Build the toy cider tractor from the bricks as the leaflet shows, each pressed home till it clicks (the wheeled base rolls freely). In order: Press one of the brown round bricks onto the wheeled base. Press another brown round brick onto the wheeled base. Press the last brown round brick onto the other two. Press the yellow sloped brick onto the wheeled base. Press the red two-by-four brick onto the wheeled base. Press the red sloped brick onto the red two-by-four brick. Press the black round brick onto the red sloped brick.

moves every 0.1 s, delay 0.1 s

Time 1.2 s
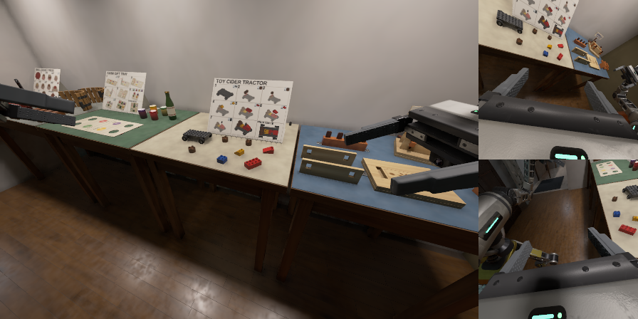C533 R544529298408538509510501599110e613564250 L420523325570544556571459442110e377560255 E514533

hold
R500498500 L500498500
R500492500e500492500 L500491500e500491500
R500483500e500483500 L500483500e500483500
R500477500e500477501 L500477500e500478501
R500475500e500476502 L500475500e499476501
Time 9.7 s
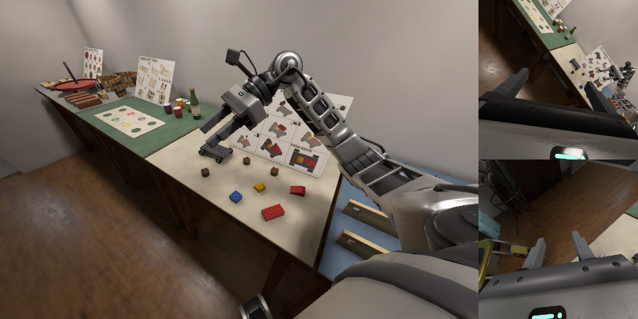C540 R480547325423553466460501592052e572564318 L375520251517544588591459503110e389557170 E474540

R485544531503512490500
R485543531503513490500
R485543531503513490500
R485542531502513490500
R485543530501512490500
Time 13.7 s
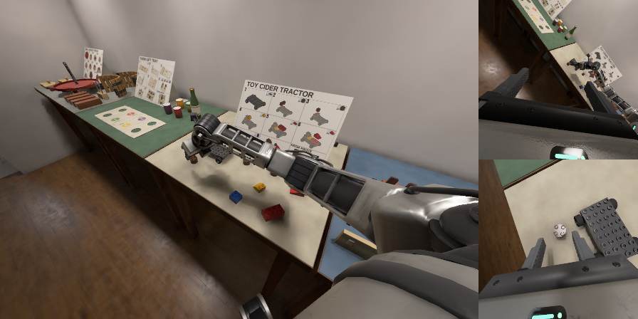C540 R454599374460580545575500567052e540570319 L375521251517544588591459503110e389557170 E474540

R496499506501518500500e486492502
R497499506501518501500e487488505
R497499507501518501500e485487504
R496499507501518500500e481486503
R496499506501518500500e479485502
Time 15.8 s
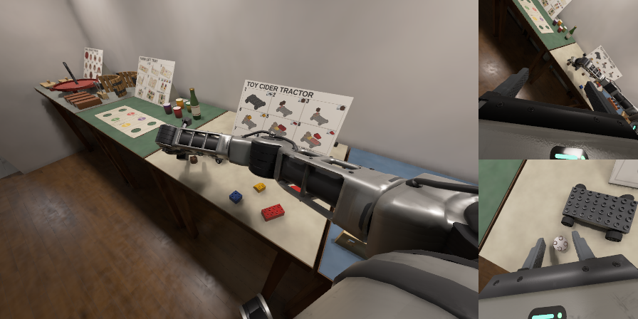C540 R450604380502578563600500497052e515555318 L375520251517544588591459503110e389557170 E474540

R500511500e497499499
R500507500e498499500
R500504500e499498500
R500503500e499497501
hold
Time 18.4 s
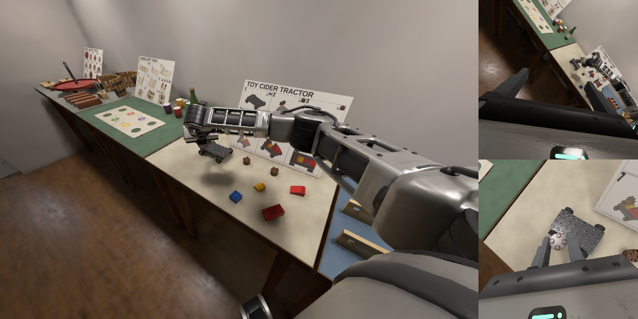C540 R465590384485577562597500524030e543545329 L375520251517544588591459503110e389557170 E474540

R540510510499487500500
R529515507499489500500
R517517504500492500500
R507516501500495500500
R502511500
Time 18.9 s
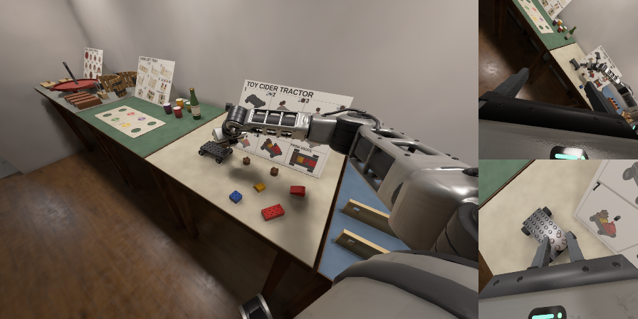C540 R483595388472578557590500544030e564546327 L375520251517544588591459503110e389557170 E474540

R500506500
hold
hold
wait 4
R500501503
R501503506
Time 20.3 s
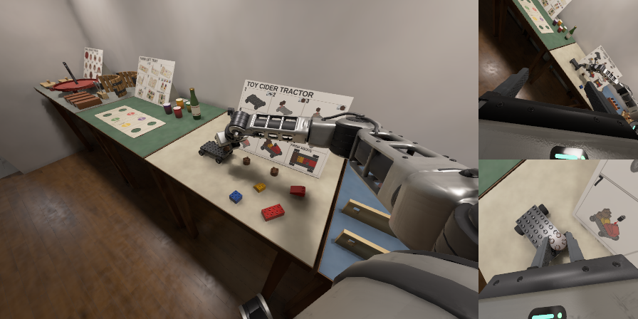C540 R484599390471578556589500546030e563548327 L375520251517544588591460503110e389557170 E474540

R500505500
R501508499
R502513499498500499500
R503517498497500498500
R503517498497500497500
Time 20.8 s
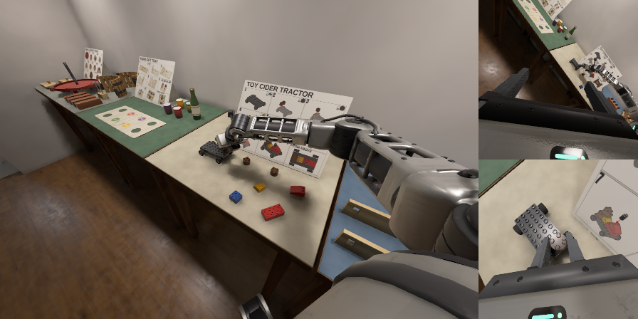C540 R484601390470577557589500546030e563549327 L375520251517544588591460503110e389557170 E474540

R503518498
R503517498
R502512499498500498500
R502507499499500499500
R501503500
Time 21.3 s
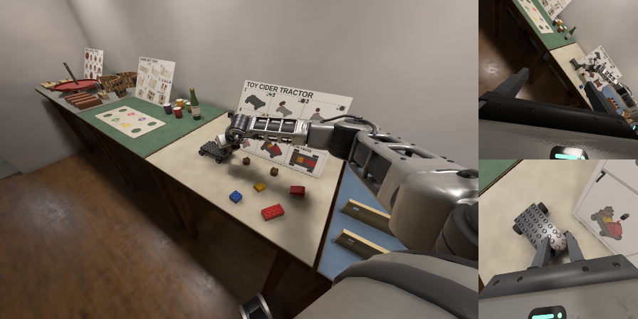C540 R484601391471577556589500546030e563549327 L375521251517544588591460503110e389557171 E474540

R500501500500500499500
hold
R500500500500500500500
hold
hold
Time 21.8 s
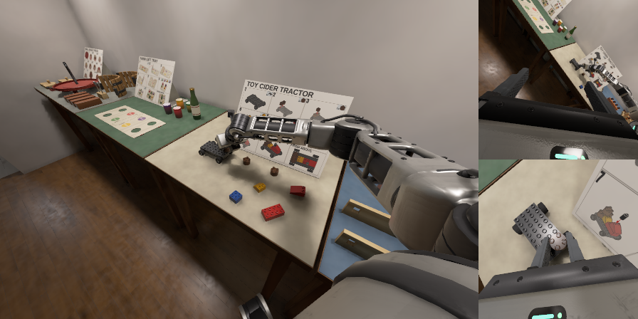C540 R484601390471577556589500546030e563549327 L375520251517544588591459503110e389557170 E474540

R500500500500500500511
hold
hold
hold
hold
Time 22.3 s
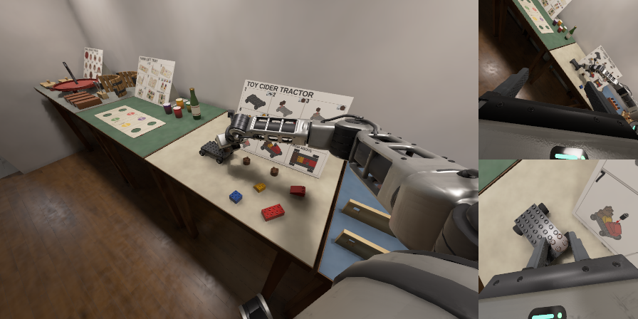C540 R484601390471577556589500546041e563549326 L375520251517544588591460503110e389557170 E474540

hold
R500488500
R502477499500502500500
R515477493498509499500e510488500
R529485485497515499500e517489498
R537497481497518499500e522494495
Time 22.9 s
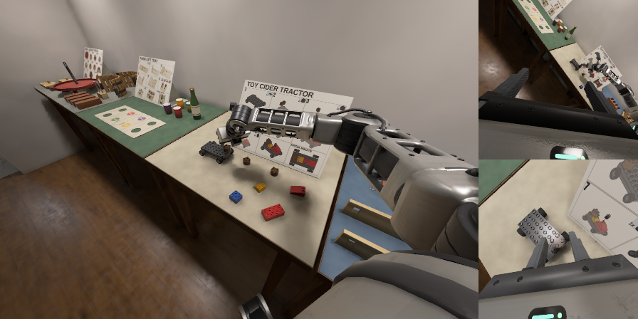C540 R488593388476579557592500538041e566546327 L375520251517544588591459503110e389557170 E474540

R539507480497518499511
R533512483497516499500
R525513487497512500500
R515514492498508500500
R507512497499504499500
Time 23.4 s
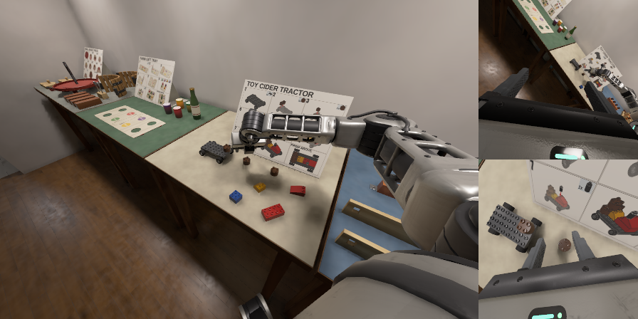C540 R505597379493582557599501511052e576545324 L375520251517544588591459503110e389557170 E474540

R501508499
R500504500
hold
hold
hold
R500502499500493500500
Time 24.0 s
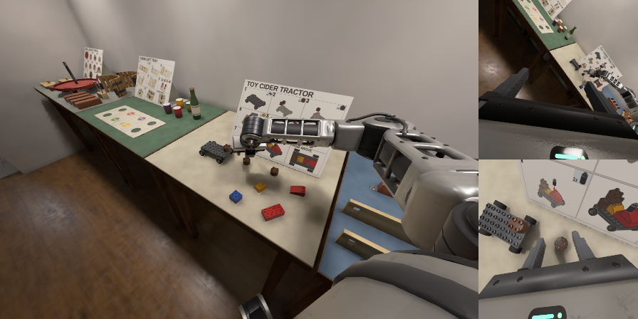C540 R506600379495582557600500510052e576546323 L375520251517544588591460503110e389557170 E474540

R500504499500485501500
R501508499500482501500
R501512499500484500500
R500515499500490500500
R500514500500496500500
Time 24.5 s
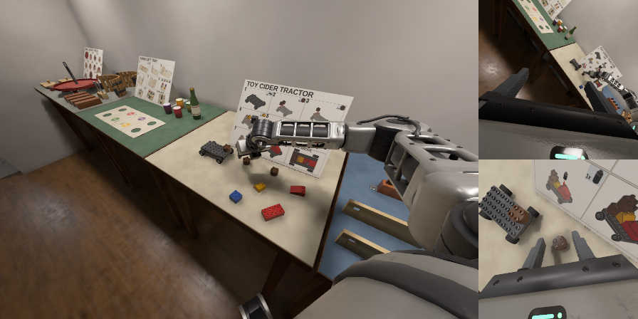C540 R506602378483582555595500530052e582546321 L375520251517544588591460503110e389557170 E474540

R500511500
R500508499
R500505500
hold
R499501500
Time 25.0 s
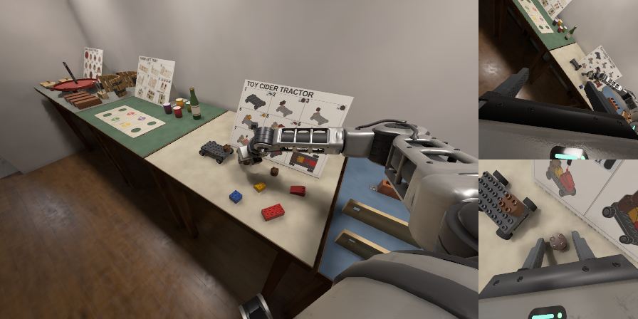C540 R506609378479582554593500536052e582548320 L375520251517544588591459503110e389557170 E474540

R500501500500500500460
R500500500500500500460
R500500500500500500460
R500500500500500500469
R500500500
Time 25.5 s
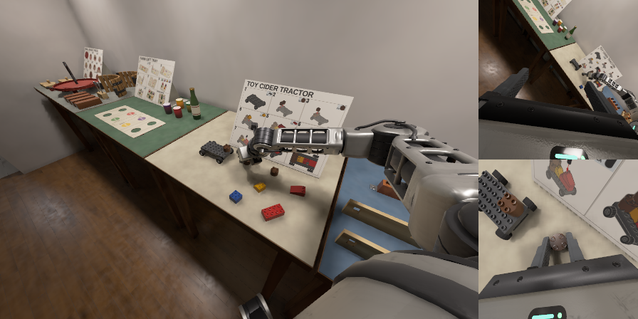C540 R506609378479582554593500536031e582548320 L375520251517544588591459503110e389557170 E474540

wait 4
R500492500500503500500
R500484500500506500500
R498480500500511500500
R496481501500515500500e486494508
R494482501500517500500
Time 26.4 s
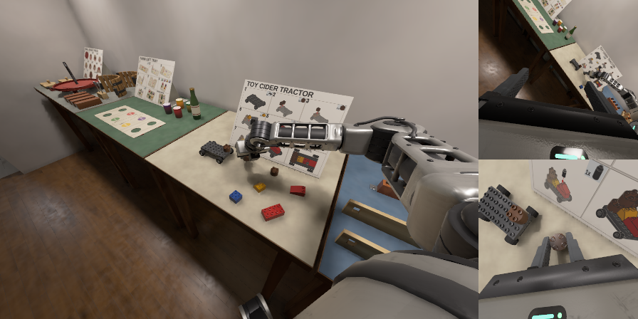C540 R505602378486582556597501524030e580547321 L375520251517544588591460503110e389557170 E474540

R492482502500518500500
R489484502500518500500
R486486503500518500500
R484489503500518500500
R482491503500517500500
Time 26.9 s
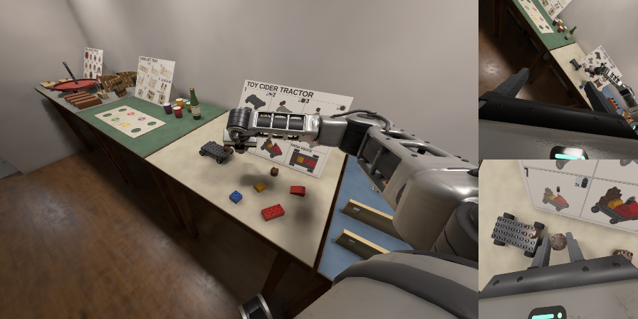C540 R500594379505582557600501490030e568546326 L375520251517544588591460503110e389557170 E474540

R481494503500517499500
R481495503500518499500
R481496503501518500500
R481497503501517500500
R480498503500517500500
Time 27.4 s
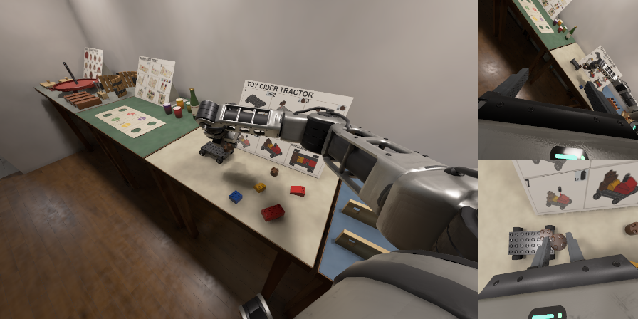C540 R489591381524582552591500458030e547546329 L375520251517544588591460503110e389557170 E474540

R481500503500517500500
R486503502500514500500
R491505501501510500500
R495507501501505500500
R498508501500502500500
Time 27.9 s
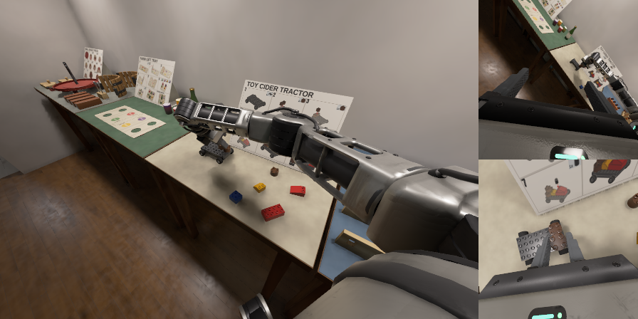C540 R482592382537582544577500436030e527545326 L375520251517544588591460503110e389557170 E474540

R500506500
hold
hold
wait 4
R500502501
R500505501
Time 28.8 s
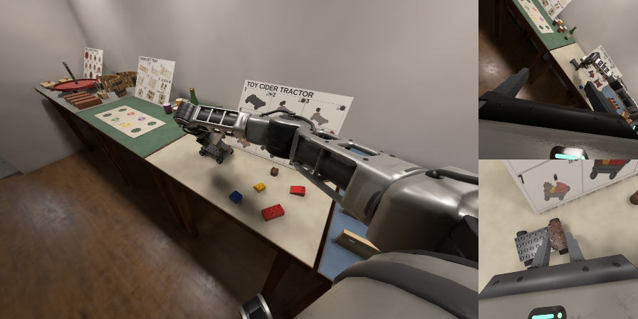C540 R481594382537582544576500435030e525546325 L375520251517544588591459503110e389557170 E474540

R501509501
R501512501
R501511501
R500508500
R500506500
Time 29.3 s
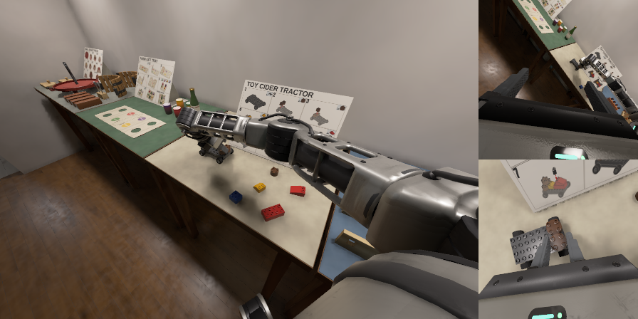C540 R482599383537582544576500435030e525548324 L375520251517544588591459503110e389557170 E474540

R500506500
R500508500499500500500
R501512499
R502515499498500500500
R502515499497500501500
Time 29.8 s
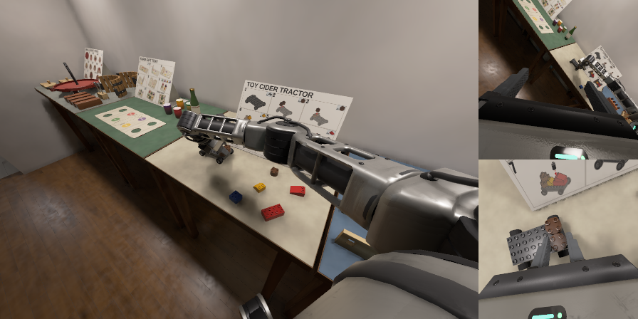C540 R482602383537582544576500435030e524550324 L375520251517544588591460503110e389557170 E474540

R502516499
R502515499
R501511499498500500500
R501506499499500500500
R500503500
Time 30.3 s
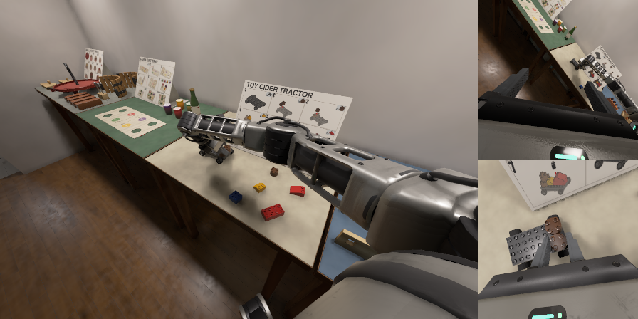C540 R482602383537582544576500435030e524550324 L375521251517544588591460503110e389557171 E474540

R500501500500500500500
hold
hold
hold
R500501500500500500511
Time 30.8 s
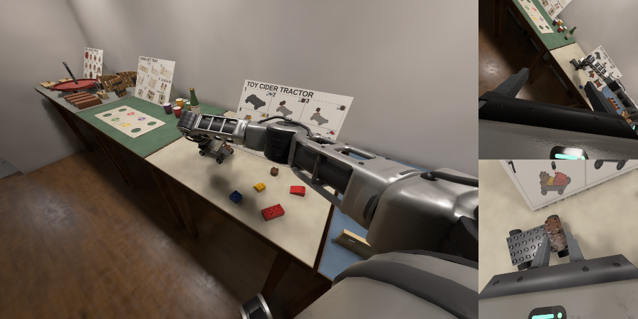C540 R482601383537582544576500435030e524549324 L375520251517544588591459503110e389557170 E474540

hold
R500501500
hold
hold
hold
R500488500500499500500
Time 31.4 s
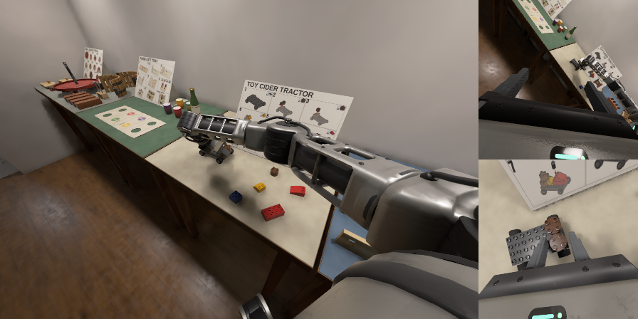C540 R482602383537582544576500435041e524549324 L375520251517544588591460503110e389557170 E474540

R502477499500498500500
R514477495499493501500
R527484490498488501500
R536490487498485501500
R540496484498483501511
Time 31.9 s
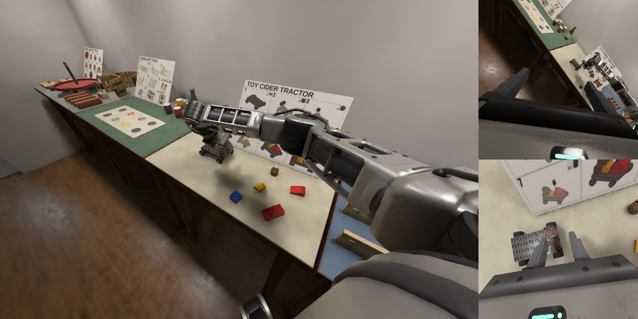C540 R488593381532583547583500444041e537547328 L375520251517544588591459503110e389557170 E474540

R543500482498482501500
R544503482498483500500
R543504483497483500500
R542505483497483501500
R542506483498482501500
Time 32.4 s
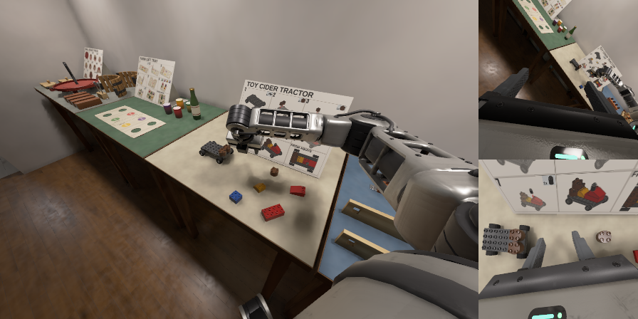C540 R508592372516584552595500470052e572546325 L375520251517544588591459503110e389557170 E474540

R542508483497482500500
R537510485497485499500
R528511489498488500500
R517512493499492500500
R508512497499496500500
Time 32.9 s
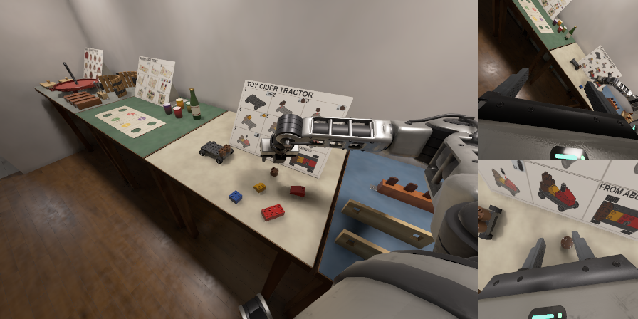C540 R529596364500586550600500501052e598541310 L375520251517544588591459503110e389557170 E474540

R502509499
hold
R500501500500500500500
hold
hold
R501508501505497500500
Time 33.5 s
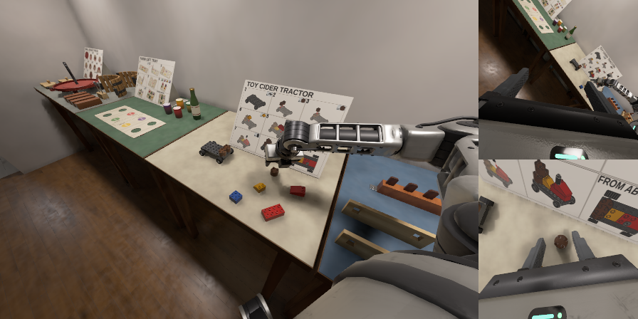C540 R533600363496587549600500507052e600541308 L375520251517544588591459503110e389557170 E474540

R501515500510495500500
R501517499
R500515500503499501500
R500511501
R500508500500500500500
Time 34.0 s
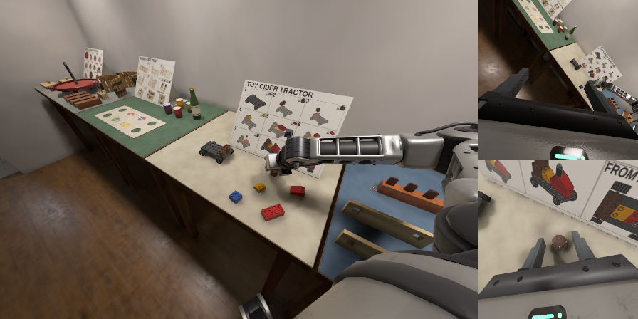C540 R533607363494582557599500511052e602543307 L375520251517544588591459503110e389557170 E474540

R500504499
R500502500
R500501500
hold
R500500500500500500460
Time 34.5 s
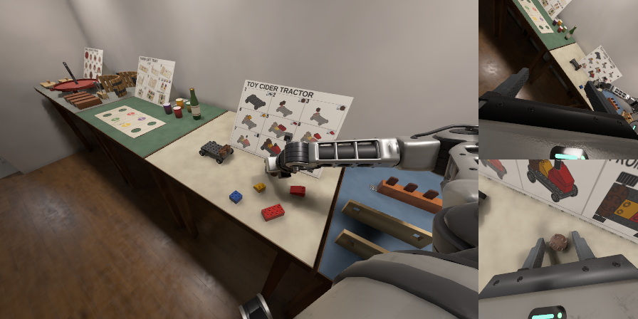C540 R533609363494582557599500511052e601544307 L375520251517544588591460503110e389557170 E474540

R500500500500500500460
R500500500500500500462
hold
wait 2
R499489500
R496477502
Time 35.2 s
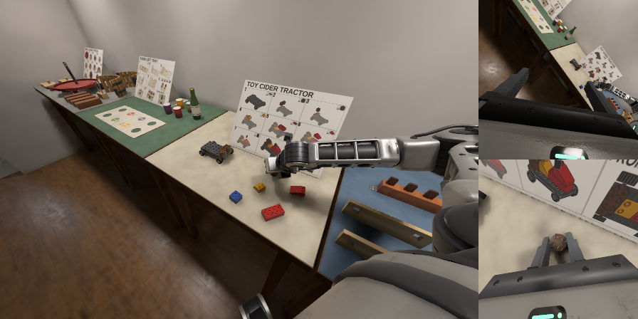C540 R533609363494582557599500511031e601544307 L375520251517544588591459503110e389557170 E474540

R486469507e491493510
R474468513500501500500
R465473518
R460481519500501500500
R458487521
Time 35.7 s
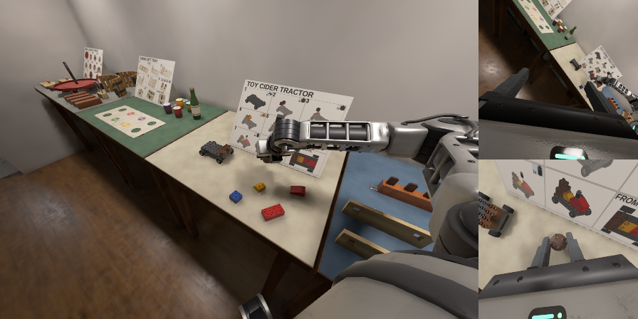C540 R523595368494582557599500511031e594542314 L375520251517544588591459503110e389557170 E474540

R456490521
R456492521
R456494521501501500500
R456497522
R457499521500501500500
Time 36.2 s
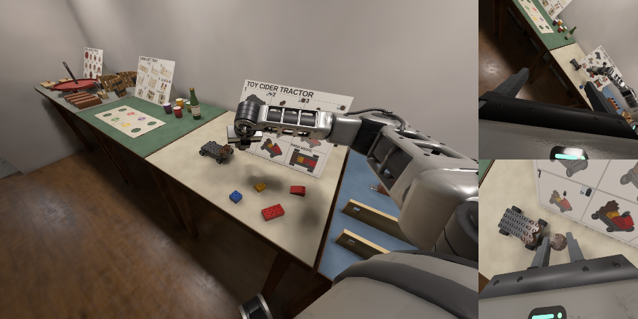C540 R499589379495582557600500509031e570545326 L375520251517544588591460503110e389557170 E474540

R466504516
R477508511
R489511506
R496510502
R500506501
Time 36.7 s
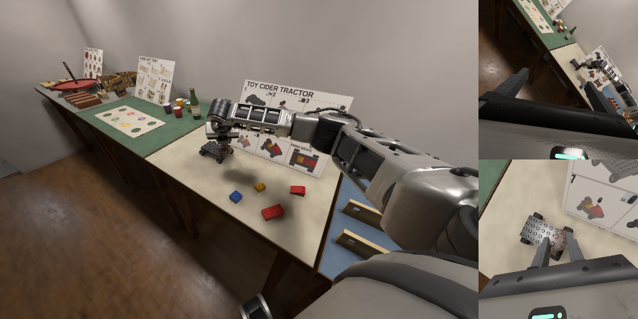C540 R483592387496582557600500508031e552547329 L375520251517544588591460503110e389557170 E474540

hold
hold
hold
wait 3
R500502500
R500503500
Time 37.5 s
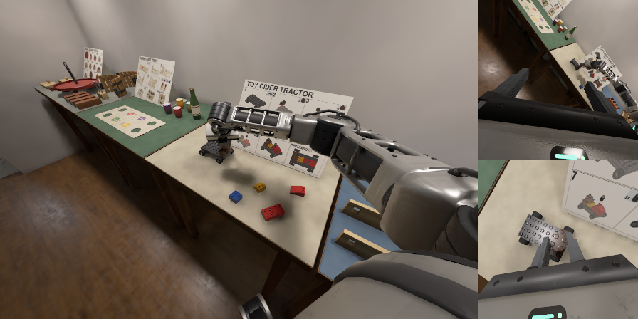C540 R483594387495582557600500508031e552548328 L375520251517544588591459503110e389557170 E474540

R500504499
R500504499
R500504500
R500505500
R501509500499501500500
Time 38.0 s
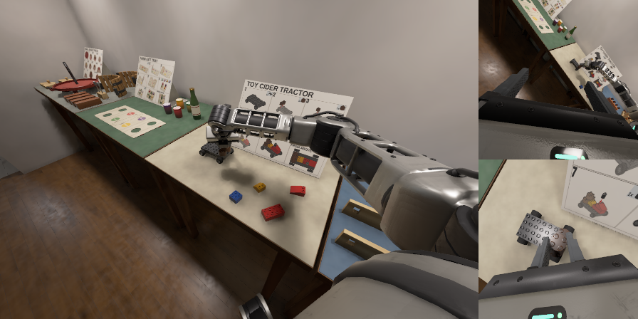C540 R483595387495582557600500508031e552548328 L375520251517544588591459503110e389557170 E474540

R501513499
R502516499497500499500e500502499
R502517498e498501500
hold
hold
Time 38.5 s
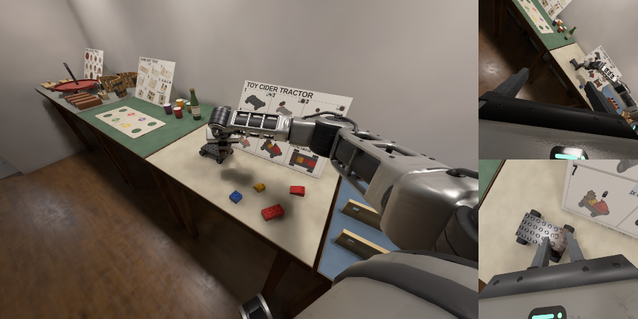C540 R483597387495582558600500508031e552549329 L375521251517543588591460503110e389557171 E474540

R502512499
R501507499498500499500
R500504500500500500500
R500502500
R500501500
